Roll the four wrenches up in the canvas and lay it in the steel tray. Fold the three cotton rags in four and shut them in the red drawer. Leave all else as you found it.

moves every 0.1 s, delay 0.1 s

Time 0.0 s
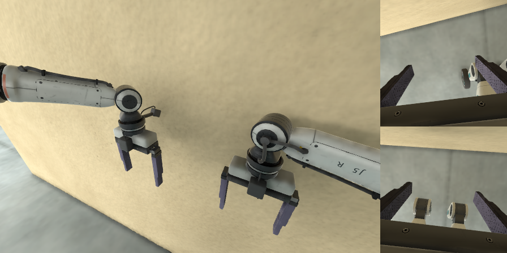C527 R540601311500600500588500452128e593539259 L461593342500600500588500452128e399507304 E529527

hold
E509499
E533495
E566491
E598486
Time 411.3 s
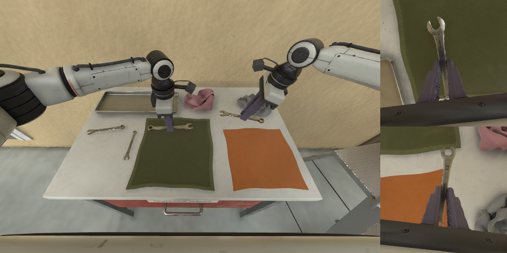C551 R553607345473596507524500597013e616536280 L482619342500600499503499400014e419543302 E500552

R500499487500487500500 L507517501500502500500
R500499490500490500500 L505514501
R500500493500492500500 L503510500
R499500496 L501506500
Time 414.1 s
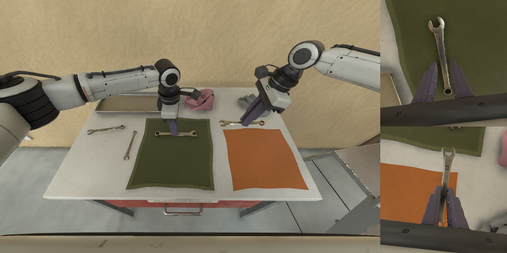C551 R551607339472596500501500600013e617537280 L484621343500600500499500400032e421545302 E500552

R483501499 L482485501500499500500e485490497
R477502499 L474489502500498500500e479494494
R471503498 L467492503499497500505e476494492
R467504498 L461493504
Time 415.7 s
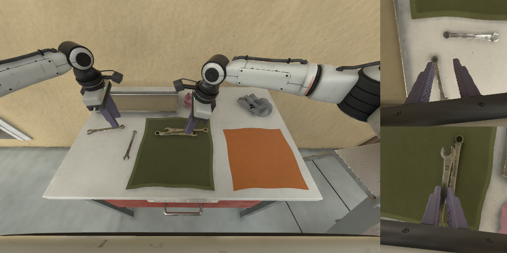C551 R496616336473596500501500600013e580541301 L422615348500600500516500401040e385539283 E500552

R477512499 L468508503500497500500
R482515500 L472512502
R487517500 L476517501
R492516500 L482517502
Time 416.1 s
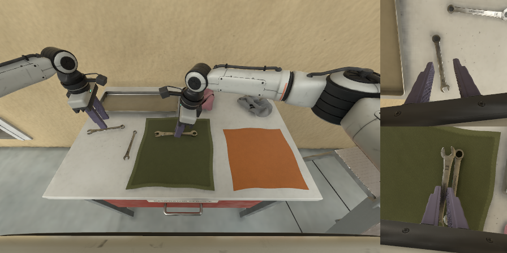C551 R488621336473596500501500600013e573544302 L410619349501600499519499402040e383541280 E500552

R495512500 L488514501
R497507500 L494508500
R499502500
hold
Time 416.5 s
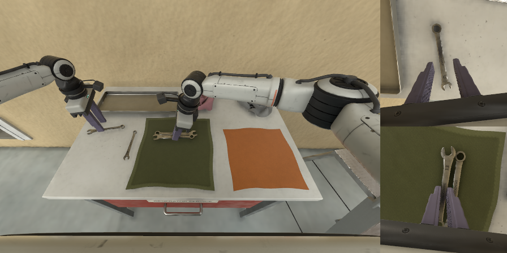C551 R486626336472596500501500600013e570547302 L406624349500600500518500402040e383543279 E500552

hold
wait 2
R500500500 L500502500
R500502500 L500505501500500500497
R500503500 L500508501
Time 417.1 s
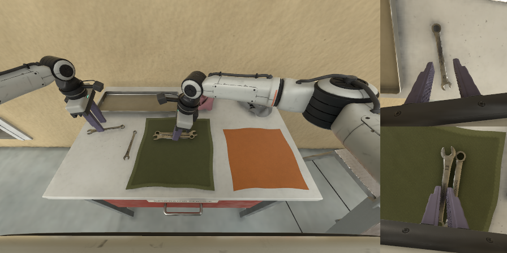C551 R486626336472596500501500600013e570548302 L406624349500600500519500402040e383544279 E500552

R500504500 L500510501
R500504500e499499500 L500511501
R500504499e499499500 L500511500500499500495
R500503499 L500509500
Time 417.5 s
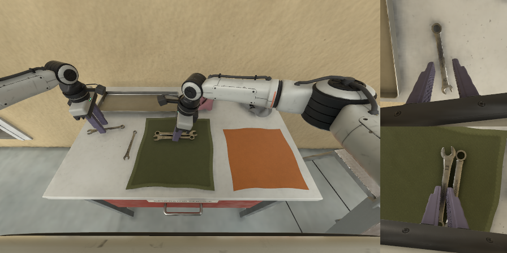C551 R486628336472596500501500600013e570548302 L406629350500600500519499402034e384546280 E500552

R500503499 L500506501
hold
L499501500
R500500500
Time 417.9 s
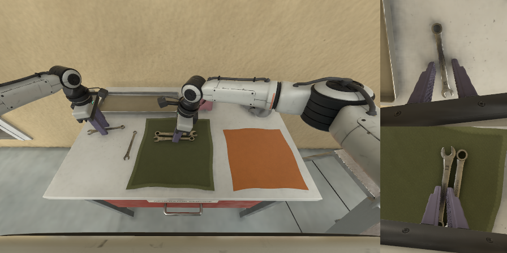C551 R486629336472596500501500600013e570549302 L406632350500600499519499402034e384546280 E500552

hold
R500500500500500500510 L500500500500500500492
R500500500500500500507
hold
hold
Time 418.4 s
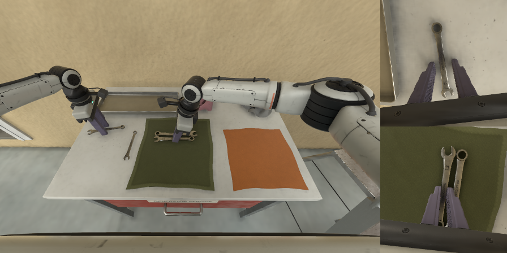C551 R486629336472596500501500600013e570549302 L405632350500600500519500402031e384546280 E500552

L500500500500500500492
hold
L500500500500500500492
hold
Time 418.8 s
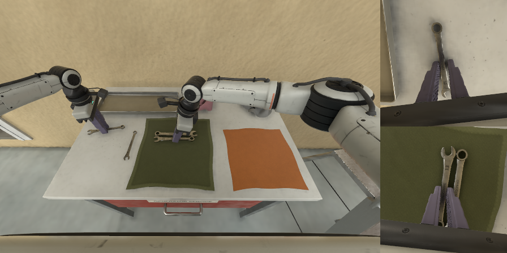C551 R486629336472596500501500600020e570549302 L405632350500600500519500402012e384546280 E500552

L500500500500500500495
hold
L500500500500500500495
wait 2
R502491500 L500492500
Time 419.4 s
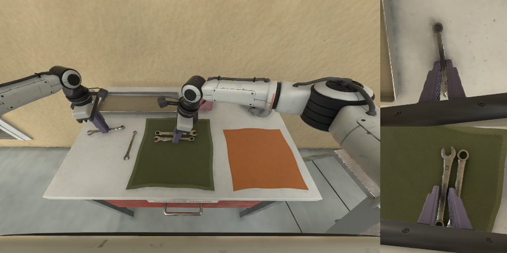C551 R486629336472596500501500600020e570549302 L405632350500600500519499402012e384546280 E500552

R503482500500500500503 L500484500
R506475500 L501476500
R510472500500499500507 L503474500500501500500
R517473501500500499500 L506476499e498488500
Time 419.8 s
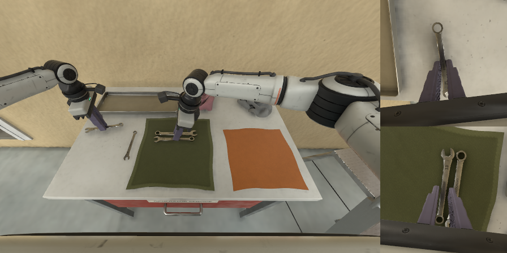C551 R488621336472596501501500600027e574544302 L406624350500600500519500402012e383543279 E500552

R523476503500500497505 L512481498500502500500
R531480506500500496500e519483497 L523484497500503500500
R537483508499500496506e520485496 L534487496500503500500
R541486509499500496500e521488495 L541489495500503500500
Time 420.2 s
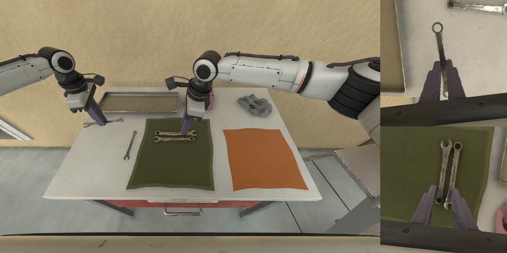C551 R499611337476597501501499600038e582537301 L413616349500600500516500401012e384540281 E500552

R541489510500500496500 L543492494499503500500
R537494510500500496500 L542496495499503500500e513500512
R532496510500500496500 L540497496500503500500e515497514
R530500509 L540500495500503499500e515500513
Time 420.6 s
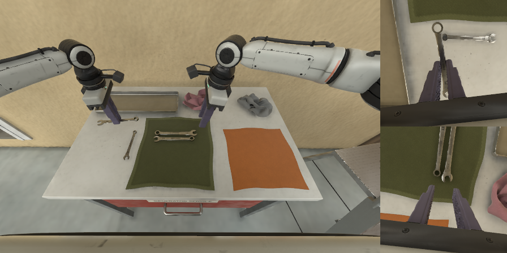C551 R516607342482598500501500600038e590534298 L432613346500600500511500401012e389540286 E500552

R528501510500500497503 L540501496500503499500e517501514
R527500511500500497500 L541501496500503500500
R525500511 L541502496500503500500
R524500510500500498500 L542502496500503499500
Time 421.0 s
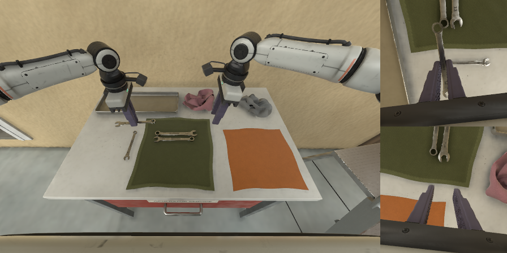C551 R528607346485599500501500600041e595534296 L449614344500600500507500400012e398540292 E500552

R523501509500500497500 L541503496500503499500
R521500509 L539504496
R520500508500500498500 L538504497500502500500
R518500505500500498500 L536505497500503500500e525500511
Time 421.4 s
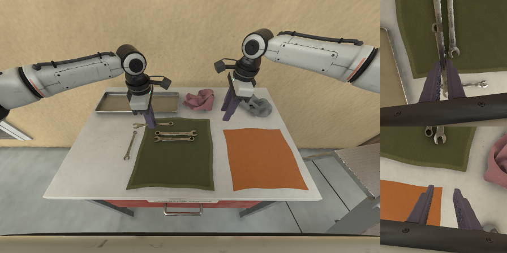C551 R538607350488599500501500600041e597534295 L467615343500600500503500400012e409542298 E500552

R516500504500500497500 L533506497500503500500
R512500502 L528511497
R509500501 L523517498500501499500
R507500500 L517519499
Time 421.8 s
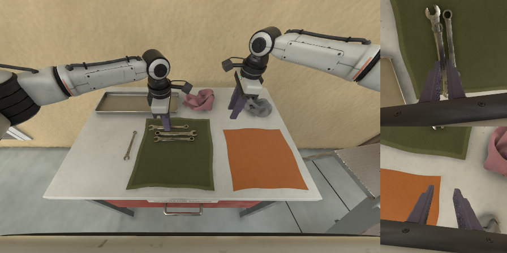C551 R544607351491600500501500600041e599534294 L481619341500600499500499400012e419544302 E500552

R504500500 L512516499
L506510499
hold
hold
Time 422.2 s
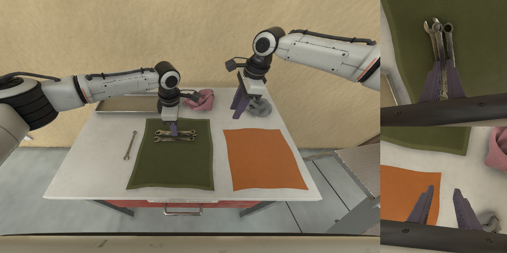C551 R546607351491600500501500600041e600534294 L485625341500600499499499400012e422547302 E500552

hold
L500500500
L500502500
L500504501
L501505501500500501500
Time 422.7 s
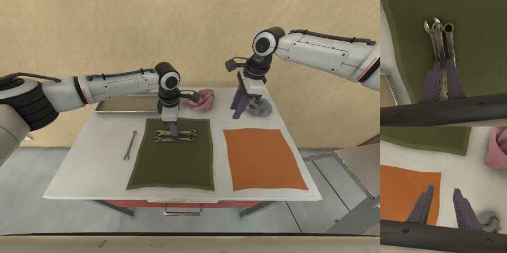C551 R546607351491600500501500600041e600534294 L485626341501600499499499400012e422547302 E500552

L501505501
L501504501
L500503501
L500503500
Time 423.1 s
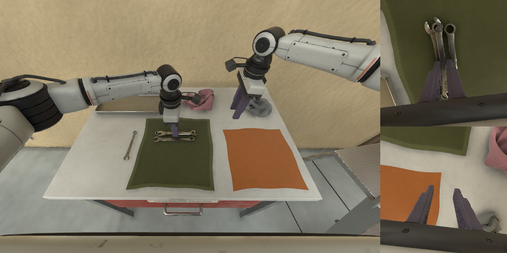C551 R546607351491600500501500600041e599534294 L485628342500600499499499400012e423548302 E500552

hold
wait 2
L501499500500500500512
hold
L500500501
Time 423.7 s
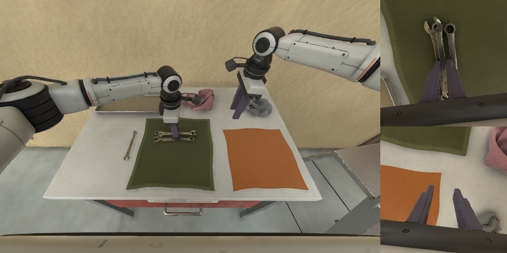C551 R546607351491600500501500600041e599534294 L486628341500600499499499400012e423549302 E500552

hold
L500500500
hold
hold
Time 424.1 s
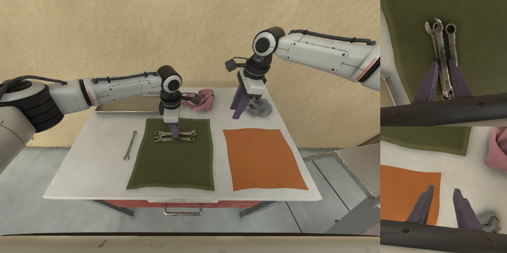C551 R546607351491600500501500600041e599534294 L485628342500600499499499400024e423549302 E500552

hold
L499492500500499500500
L497483500500498500504
L494478500500497500500
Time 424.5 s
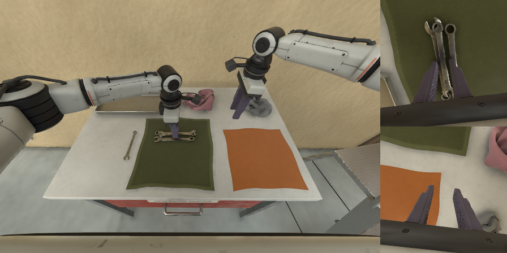C551 R546607351491600500501500600041e599534294 L485626342500600500500500400024e422547302 E500552

L492480499500495500505
L489485498500489500500
L487490498500485500500e487493497
L484494497500483500500e485494496
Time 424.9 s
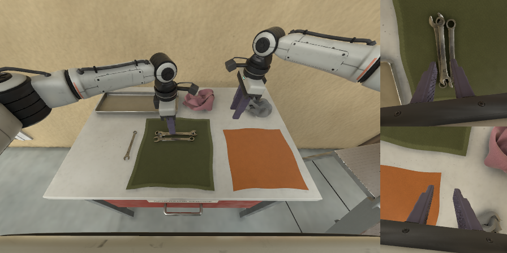C551 R546607351491600500501500600041e599534294 L482619341500600500510500400029e419544301 E500552

L482495496500483500500e482496494
L480495495499483500500
L479496495499483500503
L479497494500483500500
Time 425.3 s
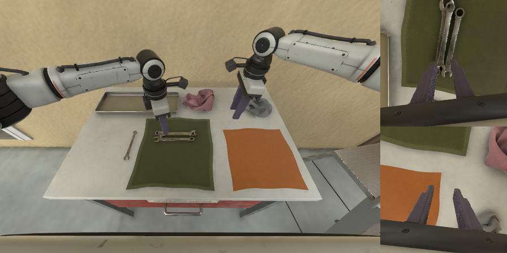C551 R546607351491600500501500600041e600534294 L473616339500600500538500407029e409543298 E500552

L478498494500484500504
L478498494500484500500
L478498494499483500500
L479498494499483500500
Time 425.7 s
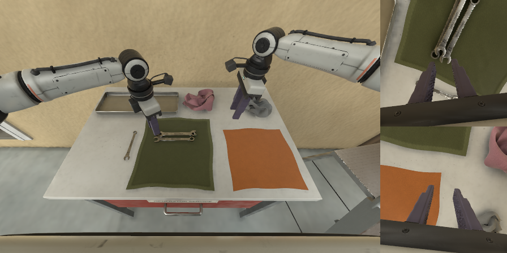C551 R546607351491600500501500600041e600534294 L463615337500600500560500420033e400542294 E500552

L481499494500483500500
L482501495500483500500
L482502495500484500500e487497491
L483503495499484501500
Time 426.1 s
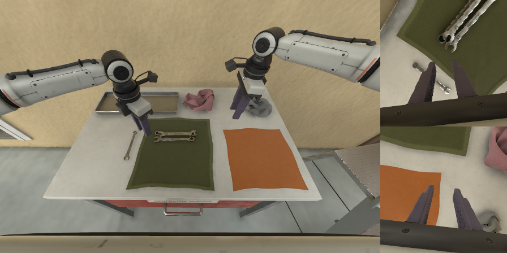C551 R546607351491600500501500600041e600534294 L456615335501600500577500436033e395543290 E500552

L484505496500483500500
L484507495500483500500
L484509495500483500500
L485511495500483500500
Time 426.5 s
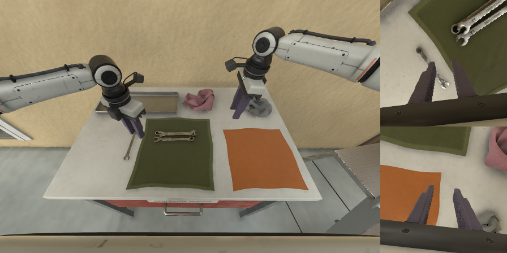C551 R546607351491600500501500600041e600534294 L448617332500600500592500460033e388543285 E500552

L485512496500484500500
L486512496499485500500
L488512496499486500500
L490510498500488500500
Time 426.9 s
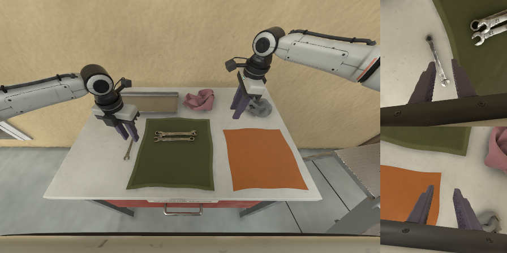C551 R546607351491600500501500600041e600534294 L441622331500600500599499484033e385545281 E500552

L493507498500492500500
L496503499500496500500
L499501500
hold
